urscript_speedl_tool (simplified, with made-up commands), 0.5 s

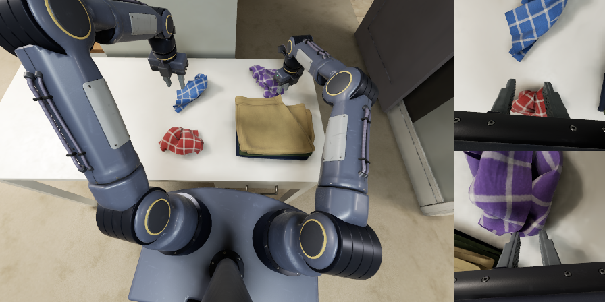R 245 725 620, -2 100 3, 87 0 49, 27. L -182 576 517, 0 100 0, 98 0 -19, 40. Base. Head 9 66. Camera 1557, 0 91 41, 100 0 0

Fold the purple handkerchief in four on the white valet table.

right: speedl(in_tool([-0.002, -0.001, 0.016, 0.00, 0.00, 0.00]), a=5)
right: rq_move(193)
left: speedl(in_tool([0.000, 0.000, 0.000, 0.00, 0.00, 0.00]), a=5)
left: rq_move(163)
set_base([0.000, 0.000, 0.000])
set_head([0.00, 0.00])
